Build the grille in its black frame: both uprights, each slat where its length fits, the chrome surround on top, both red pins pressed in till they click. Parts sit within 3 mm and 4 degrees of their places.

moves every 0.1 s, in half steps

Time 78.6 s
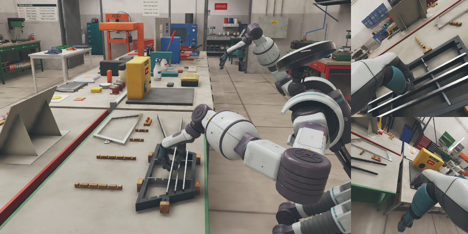C518 R591575729501600500409501541119t521486652i530630654m506630655e685606746 L498642527494600502600506496000t521453653i533433655m509432654e582596422

Lt500501500i500501500m500501500
L497502501i500499500m500499500
L497502501
L497498501t501500500i500499500m500499500
L497490501t500501500i500498500m500498500
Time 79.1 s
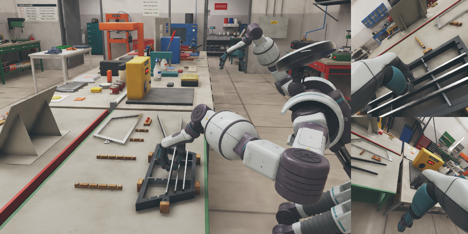C518 R591575729501600500409501541119t521486652i530630654m506630655e685606746 L498642527494600502600506496004t521455653i534432655m509430655e582596422

L498468499t500505500i500495500m500495500
L501444503t500507500i500492500m500494500
L503428524t500504500i500494500
L504428551t500501500
L505452583499502497500
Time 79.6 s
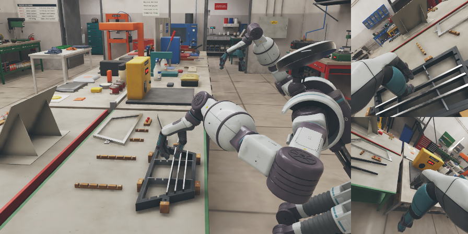C518 R591575729501600500409501541119t521486652i530630654m506630655e685606746 L498629531494600502600506496016t521461654i534424655m509424655e576597425

L508480604
L509498617e384524583
L510502618e389516590
L511500616498502499500
L511500616499502497500
